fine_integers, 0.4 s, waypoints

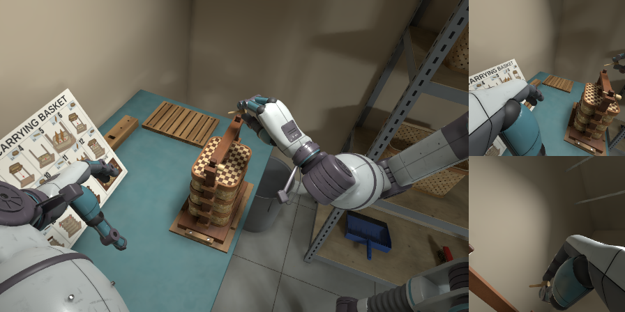R 574 -174 337, 71 -60 -36, 43 -4 90, 1, tips 21 43 153, 24 73 155, 9 56 79. L 742 134 256, -47 -36 -81, -61 79 0, 119, tips 21 26 145, 30 -142 146, 5 -143 148. Base. Camera 487 456 795, 10 -71 -69, -95 -28 15
57396,-17358,33669,16633,10403,4118,81,2088,4311,15287,2402,7276,15484,889,5586,7892,74216,13411,25584,8120,-24020,2621,11900,2139,2593,14493,2989,-14169,14635,549,-14263,14754,0,0,0

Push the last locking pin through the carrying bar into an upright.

51888,-19204,29883,14913,8241,5760,0,2388,5211,14987,2540,6376,15200,884,5600,7942,74216,13369,25554,8124,-24022,2609,11900,2198,2557,14503,2991,-14190,14595,597,-14176,14771,-14,4,2
